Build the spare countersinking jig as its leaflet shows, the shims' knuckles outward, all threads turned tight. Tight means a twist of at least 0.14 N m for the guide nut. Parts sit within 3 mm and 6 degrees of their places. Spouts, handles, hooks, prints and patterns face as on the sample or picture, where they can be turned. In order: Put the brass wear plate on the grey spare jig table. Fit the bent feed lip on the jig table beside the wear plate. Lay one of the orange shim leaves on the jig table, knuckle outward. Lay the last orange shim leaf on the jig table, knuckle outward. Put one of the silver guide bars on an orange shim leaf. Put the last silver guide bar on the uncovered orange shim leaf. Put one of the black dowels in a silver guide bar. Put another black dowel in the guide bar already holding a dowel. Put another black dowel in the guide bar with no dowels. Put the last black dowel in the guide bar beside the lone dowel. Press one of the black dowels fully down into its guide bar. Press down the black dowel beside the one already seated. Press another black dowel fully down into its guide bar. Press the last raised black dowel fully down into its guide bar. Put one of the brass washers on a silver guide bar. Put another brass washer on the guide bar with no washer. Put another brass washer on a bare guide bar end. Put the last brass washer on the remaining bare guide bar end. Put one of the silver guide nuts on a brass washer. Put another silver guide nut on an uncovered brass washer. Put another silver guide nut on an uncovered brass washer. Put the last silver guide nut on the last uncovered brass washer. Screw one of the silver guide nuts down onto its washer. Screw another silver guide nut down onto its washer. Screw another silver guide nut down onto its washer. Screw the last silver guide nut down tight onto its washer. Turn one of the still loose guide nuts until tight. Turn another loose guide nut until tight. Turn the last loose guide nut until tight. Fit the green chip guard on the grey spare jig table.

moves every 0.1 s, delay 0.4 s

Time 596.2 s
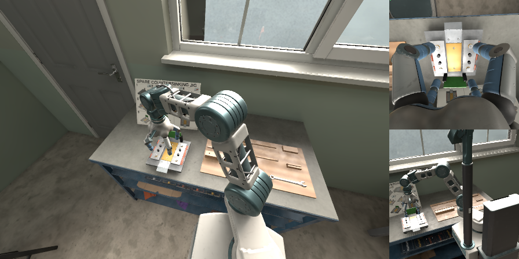C548 R462643360500600500451500587114t500433657i567500657m500567658r434500658e515558315

hold
hold
hold
hold
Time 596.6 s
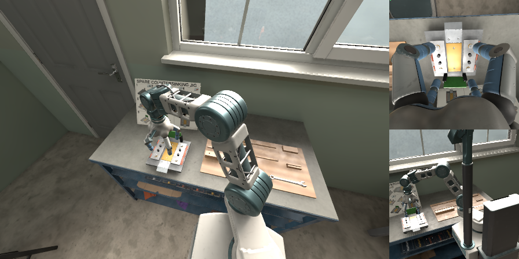C548 R462643360500600500451500587114t500433657i567500657m500567658r434500658e515558315

hold
hold
hold
hold
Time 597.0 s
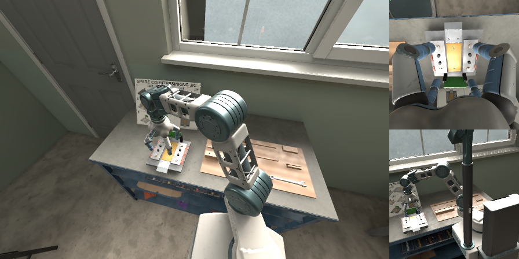C548 R462643360500600500451500587114t500433657i567500657m500567658r434500658e515558315

done
